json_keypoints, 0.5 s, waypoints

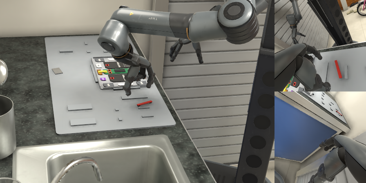R 231 -139 767, 0 0 -100, 98 17 0, 96, tips 17 -13 122, 29 106 123, 6 107 125, -18 107 121. L 280 361 868, 1 0 -100, 39 92 0, 45, tips 17 -4 121, 27 -88 122, 6 -44 75, -13 -41 66. Camera -101 1579 1546, 26 -84 -48, -94 -32 5
{"right": {"points": [230.5, -138.9, 887.2, 173.4, -149.4, 767.2, 287.6, -129.3, 767.2], "thumb": [16.8, -12.8, 121.9], "index": [29.1, 106.0, 123.5], "middle": [5.6, 107.1, 124.6], "ring": [-18.0, 106.8, 121.1]}, "left": {"points": [278.3, 362.1, 987.8, 292.3, 391.4, 867.8, 267.1, 331.6, 867.8], "thumb": [16.8, -4.3, 120.8], "index": [27.3, -87.5, 122.2], "middle": [5.6, -43.8, 74.7], "ring": [-13.1, -40.6, 66.4]}}

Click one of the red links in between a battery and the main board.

{"right": {"points": [230.6, -138.8, 887.1, 173.5, -149.4, 767.1, 287.8, -129.2, 767.1], "thumb": [16.8, -12.7, 121.9], "index": [29.1, 105.9, 123.5], "middle": [5.6, 107.0, 124.6]}, "left": {"points": [251.4, 381.6, 973.4, 268.9, 408.9, 853.4, 234.1, 354.2, 853.4], "thumb": [16.8, -4.3, 121.2], "index": [27.0, -87.2, 122.4], "middle": [5.6, -43.8, 74.9], "ring": [-13.3, -40.6, 66.5]}}
